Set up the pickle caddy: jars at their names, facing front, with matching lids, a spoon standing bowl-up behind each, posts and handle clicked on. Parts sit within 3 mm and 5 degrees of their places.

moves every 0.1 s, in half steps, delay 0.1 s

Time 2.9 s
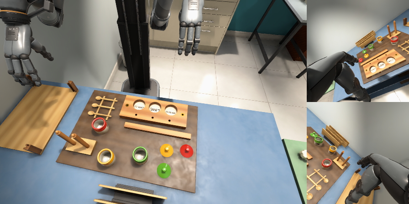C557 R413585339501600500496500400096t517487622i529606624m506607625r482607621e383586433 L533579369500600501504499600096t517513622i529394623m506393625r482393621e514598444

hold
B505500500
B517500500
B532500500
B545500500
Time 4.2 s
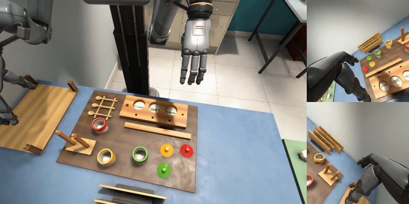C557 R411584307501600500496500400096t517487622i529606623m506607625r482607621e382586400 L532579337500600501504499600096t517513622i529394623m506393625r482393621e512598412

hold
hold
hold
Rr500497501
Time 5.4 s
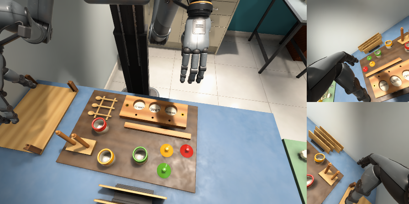C557 R411585307501600500496500400096t517487622i529606623m506607625r487540570e382586401 L532579337500600501504499600096t517513622i529394623m506393625r482393621e512598412

R522480505500508500500t500509502i499491501m500491500 L531510487500508500500e542504498
R544472509500518500500t500511501i499489501m500488500 L557520476500514500500e581506503
R572482514500528500500i499494500m500495500 L582530468500518500500e605504508
R593500521500536500500t500505500i500496500m500495500 L597536464500520500500e616496512
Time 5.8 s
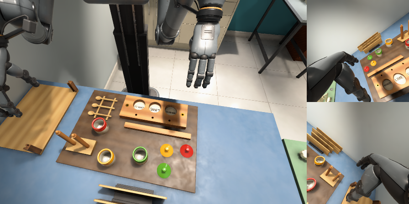C557 R417581309501600499486500401083t517497624i528596625m506597625r487540567e384586398 L540582333500600501512499599096t517513622i529394623m506393625r482393621e521598411

R598516520499538502500t500508501i500496500m500495500r500500499 L599536463498522499500e618486518
R589532519501536503500t500501500i500499500m500499500 L596536461498522499500e596480509
R573554517502530501500i500499500m500499500 L593536462498520499500
R557572514501524498500i500501500 L594536460498520499500
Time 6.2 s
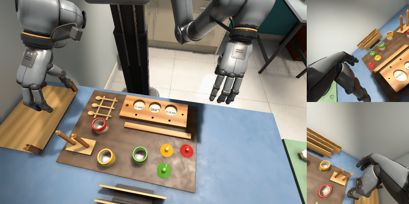C557 R439587313500600500458500409076t517501624i528593625m506594625r487540566e399588393 L564591324500600501529499596096t517513622i529394623m506393625r482393621e547595412

R543586511500518500500 L594536460498522499500
R531594508500514500500 L593538462498522499500
R523596507500510500500e503514529 L592540464498520499500
R516596504500506500500e496512526 L585542466498518499500
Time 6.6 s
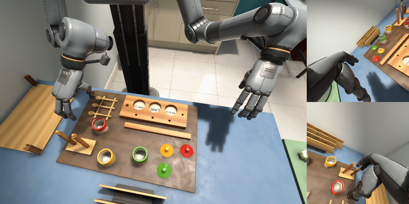C557 R447607315500600500448500415077t517500623i528593625m506594625r487540566e404592399 L584599315500600500544500590096t517513622i529394623m506393625r482393621e558588405

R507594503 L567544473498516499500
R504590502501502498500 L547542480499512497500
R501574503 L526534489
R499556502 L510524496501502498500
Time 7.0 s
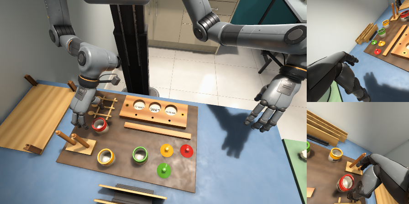C557 R449626315500600500446500416077t517500623i528593625m506594625r487540566e404594404 L595608310500600500552500585096t517513622i529394623m506393625r482393621e563583400

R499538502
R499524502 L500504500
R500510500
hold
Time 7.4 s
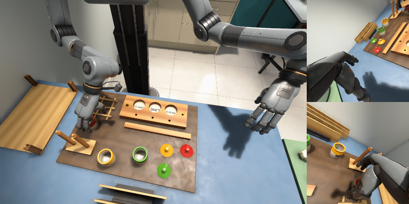C557 R449632315501600500446500416077t517500623i528593625m506594625r487540566e404595405 L595610310500600500552500585096t517513622i529394623m506393625r482393621e563583400

R500500500
R500500500
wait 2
R477486508
R453474515e462500519
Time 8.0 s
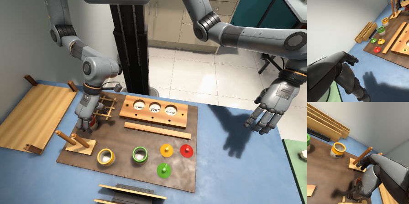C557 R448631315501600500446500416077t517500623i528593625m506594625r487540566e404595405 L595610310500600500552500585096t517513622i529394623m506393625r482393621e563583400

R442484520e455500527
R445498519e460500529
R465512512
R488518504 L500500500
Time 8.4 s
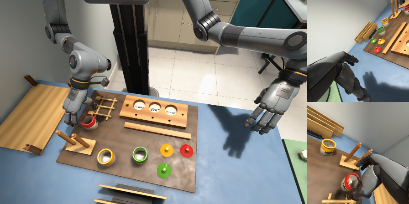C557 R437629319501600500446500416077t517500623i528593625m506594625r487540566e395595410 L595609310500600500552500585096t517513622i529394623m506393625r482393621e563583400

R500514500497500501500
R500506500
R500502500500500500500
hold
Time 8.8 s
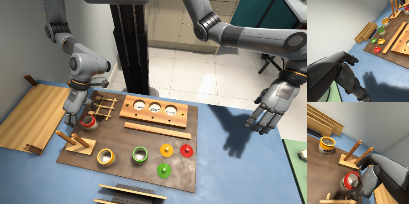C557 R437632319501600499446500416077t517500623i528593625m506594625r487540566e394595412 L595610310500600500552500585096t517513622i529394623m506393625r482393621e563583400

hold
hold
R496518498t500504500i500498500m500497500
R492538499t500506500i500495500m500495500
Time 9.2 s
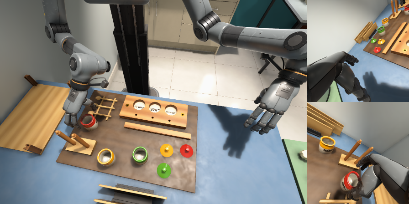C557 R436633319501600499446500416076t517500623i528593625m506593625r487540566e394595412 L595610310500600500552500585096t517513622i529394623m506393625r482393621e563583400

R494546500502502501500t500506500m500495500
R496544500t500506500i500495500m500495500
R500532500t500506500i500495500m500495500
R502520501t500505500i500495500m500495500
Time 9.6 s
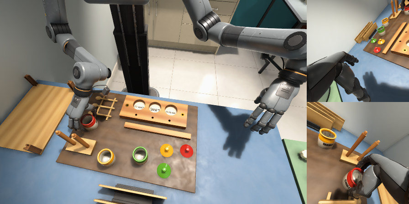C557 R435641319500600500445500416064t517507623i527588625m506588625r487540566e395595413 L595610310500600500552500585096t517513622i529394623m506393625r482393621e563583400

R500510500t500505500i500495500m500495500
Rt500504500i500495500m500495500
Rt500504500i500495500m500495500
Rt500499500i500499500m500495500
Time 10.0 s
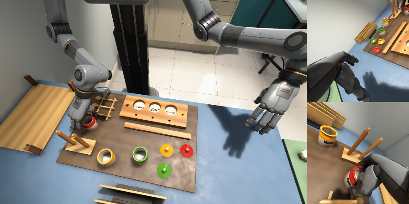C557 R435643319500600500446500416053t517512623i527582625m506581625r487540566e395595413 L595610310500600500552500585096t517513622i529394623m506393625r482393621e563583400

Rm500495500
Rt500504500i500499500m500499500
Rt500510500i500496500m500499500r500501498
Rt500514499i500495500m500497499r500500497
Rt501511499
Rt501511499i499493499m500494498r500500497
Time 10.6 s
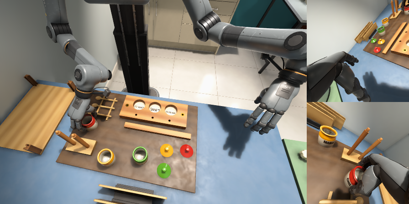C557 R435643319500600500446500416051t517513624i527582625m506580625r487540564e395595413 L595610310500600500552500585096t517513622i529394623m506393625r482393621e563583400

Rr500500497
Rm500494499
Rr500500497
hold
hold
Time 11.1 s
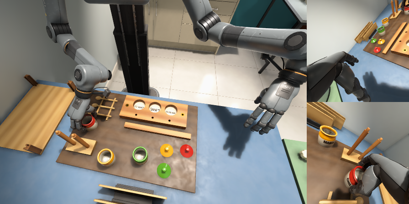C557 R435643319500600500445500416051t517513624i527581625m506580625r487540560e395595413 L595610310500600500552500585096t517513622i529394623m506393625r482393621e563583400

R506474502500498500500r500501498
R514450508500494500500e493498497
R540446518498482499500e493498497
R568456530500472500500r500501499e501500498
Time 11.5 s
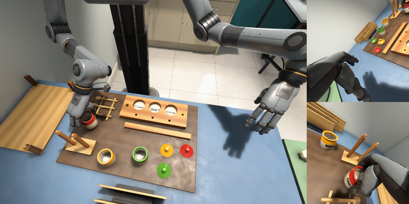C557 R439635321501600500451500413051t517513624i527581625m506579625r487541558e394595413 L595610310500600500552500585096t517513622i529394623m506393625r482393621e563583400

R584470538500466500500e507502499
R589482541500462500500
R591488541500460500500
R592488539500462500500
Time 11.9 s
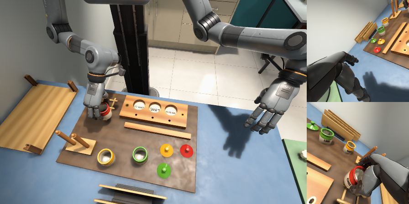C557 R458631329500600499477499403051t517513624i527581625m506579625r487542557e396596413 L595610310500600500552500585096t517513622i529394623m506393625r482393621e563583400

R589490541501462498500
R589490541501462498500e515498484
R589494541501462498500e518498482
R583498536500464500500e520498482
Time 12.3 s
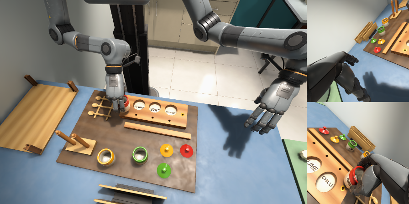C557 R478629338501600499505499400051t517513624i527581625m506579625r487542557e400596410 L595609310500600500552500585096t517513622i529394623m506393625r482393621e563583400

R567508532500472500500e518498488
R553516524501478498500
R529520514501486498500
R512518507
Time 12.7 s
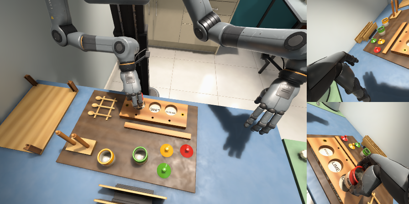C557 R490632343500600499522499403051t517513624i527581625m506579625r487542557e403595408 L595610310500600500552500585096t517513622i529394623m506393625r482393621e563583400

R503512503
R502504501
hold
hold
hold
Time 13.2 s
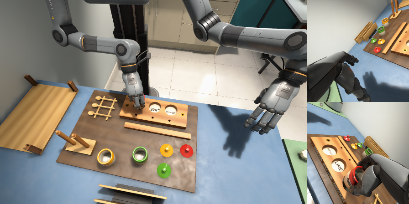C557 R491633343501600499523499403051t517513624i527581625m506579625r487542557e404596408 L595610310500600500552500585096t517513622i529394623m506393625r482393621e563583400

R497502503501502503500
R494504504500506504500
R496506505
R499510502
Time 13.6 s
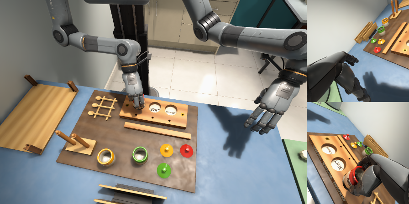C557 R490634343499600500520500402051t517513624i527581625m506579625r487542557e404596408 L595610310500600500552500585096t517513622i529394623m506393625r482393621e563583400

R498514499
R498516499
R499518502
R499518502
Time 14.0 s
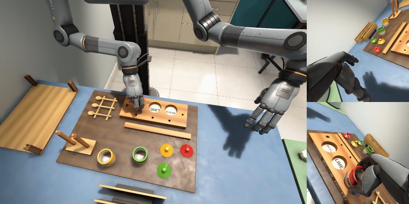C557 R490638343499600500520500402051t517513624i527581625m506579625r487542557e404596409 L595610310500600500552500585096t517513622i529394623m506393625r482393621e563583400

R500514500
R500512500
R500508500t502511499i499494500r500501499
R498506499
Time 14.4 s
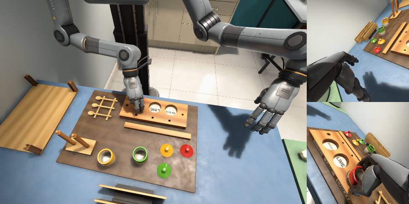C557 R490640343499600500520500402051t517513624i527581625m506579625r487542557e404596409 L595610310500600500552500585096t517513622i529394623m506393625r482393621e563583400

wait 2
R500502500t501506500i500497500m500497500
R498500499t499500500i500499500m500499500
Rt500499500i500501500m500501500
R500496500t500498500i500502500m500502500
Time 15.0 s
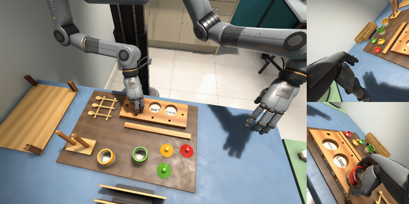C557 R490640343499600500520500402053t517511624i527581625m506580625r486543556e404596409 L595610310500600500552500585096t517513622i529394623m506393625r482393621e563583400

R500472500t500498500i500503500m500503500
R500446496t500497500i500503500m500503500
R490434477500492500500t500493500i501508500m500509500r500498504e490490472
R480438453502482501500t500490500i501510500m500511500r500497506
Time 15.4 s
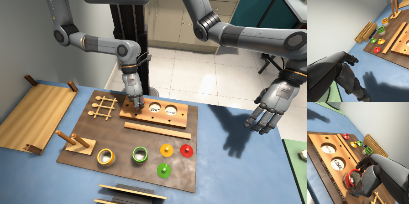C557 R489631341499600499522500402061t517508624i527586625m506584625r486542557e404595407 L595610310500600500552500585096t517513622i529394623m506393625r482393621e563583400

R467458426502474501500i501508500r500498507
R461480411501468498500r500499506
R459492405501466498500r500500505
R459496405501466498500
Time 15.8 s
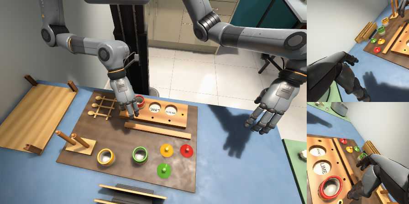C557 R481625324499600500543501410077t517500624i528594625m506593625r487540565e396589396 L595610310500600500552500585096t517513622i529394623m506393625r482393621e563583400

R459500405501466498500
R459500405501466498500
R457498403501466498500
R457498405499466497500
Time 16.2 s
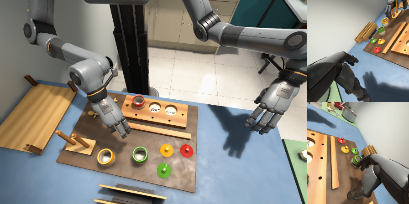C557 R472625304499600501565501424077t517499624i528594625m506593625r487540567e392579384 L595610310500600500552500585096t517513622i529394623m506393625r482393621e563583400

R460502408499468497500
R461506415501470498500
R468512429501474498500
R478520448498480499500
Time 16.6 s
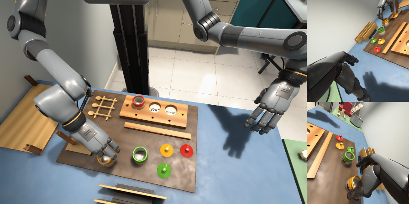C557 R464627285501600501581500441077t517499624i528594625m506593625r487540567e395569372 L595610310500600500552500585096t517513622i529394623m506393625r482393621e563583400

R488524471498488499500
R492520488
R497512497500498500500
hold
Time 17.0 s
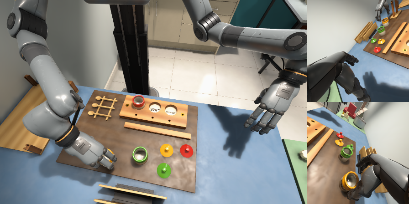C557 R462631281501600501584500446077t517499624i528594625m506593625r487540567e400567370 L595610310500600500552500585096t517513622i529394623m506393625r482393621e563583400

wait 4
R499500502
hold
R499500502
hold
hold
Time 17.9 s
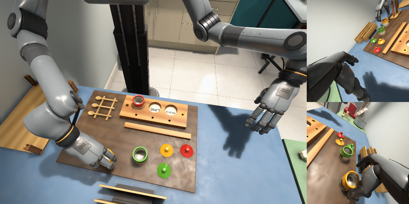C557 R462631281501600501584500446077t517499624i528594625m506593625r487540567e399567370 L595610310500600500552500585096t517513622i529394623m506393625r482393621e563583400

R502512501499500502500t500503500i500498500m500498500
R504526502t500505500i500496500m500495500
R506530502
R504530502498498499500t500505500i500496500m500495500
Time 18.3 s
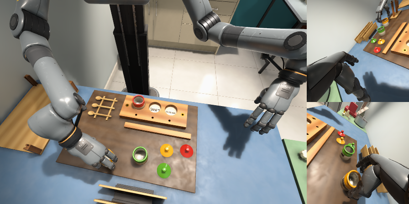C557 R462636281500600500584500446070t517503624i528590625m506589625r487540567e402568370 L595610310500600500552500585096t517513622i529394623m506393625r482393621e563583400

R500530500t500505500i500496500m500495500
R500530500i500496500m500495500
R500524500t500504500i500496500m500495500
R500518500t500504500i500496500m500495500
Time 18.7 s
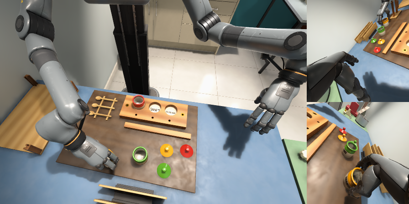C557 R463642281500600500585500447060t517508624i527586625m506584625r487540567e405568370 L595610310500600500552500585096t517513622i529394623m506393625r482393621e563583400

R500510500t500504500i500496500m500495500
Rt500504500i500496500m500495500
Rt500499500i500495500m500498500
Ri500495500m500500499
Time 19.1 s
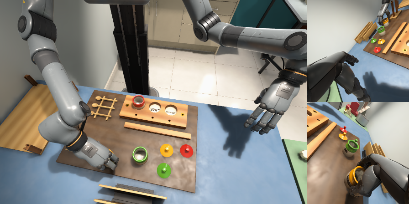C557 R463643281500600500585499447054t517510624i527581625m506580625r487540567e406569370 L595610310500600500552500585096t517513622i529394623m506393625r482393621e563583400

Ri500495500
Rt500502500i500500499m500499500
Rt500507500i500499500m500497500r500500499
Rt501511500i500497500m500495500r500500497
Rt501512499i500495500m500494499
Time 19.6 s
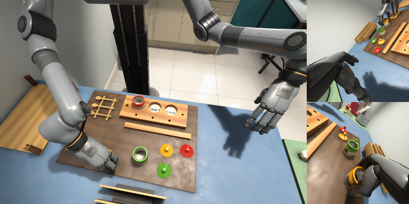C557 R463643281500600500585500447052t517511624i526579625m506579625r487540566e406569370 L595610310500600500552500585096t517513622i529394623m506393625r482393621e563583400

Rr500500497
Rt500511499i500494499m500493499r500500497
Rr500500497
Rr500500497
hold
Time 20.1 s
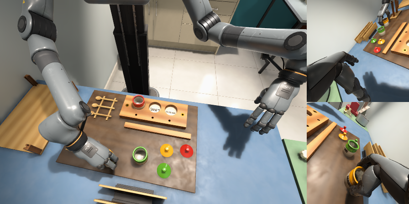C557 R463643281500600500585500447051t517511624i526578625m506579625r487540562e406569370 L595610310500600500552500585096t517513622i529394623m506393625r482393621e563583400

Rr500501497
R500496500
R503474503500502500500
R511450509500504500500t501511499r500501498
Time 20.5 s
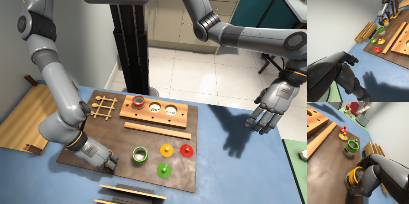C557 R463641282500600500584500446051t517511624i526578625m506579625r487541558e405569370 L595610310500600500552500585096t517513622i529394623m506393625r482393621e563583400

R536448530500510500500e461506512
R561460553500516500500e473518519
R577476566500520500500
R583484566500522500500
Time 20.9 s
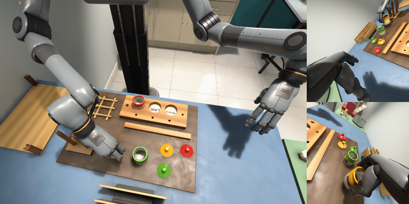C557 R472633289500600499579500439051t517511624i526578625m506579625r487542556e399571373 L595609310500600500552500585096t517513622i529394623m506393625r482393621e563583400

R583492566500522500500
R581494567500522500500
R579494567500520500500
R581494567500520500500
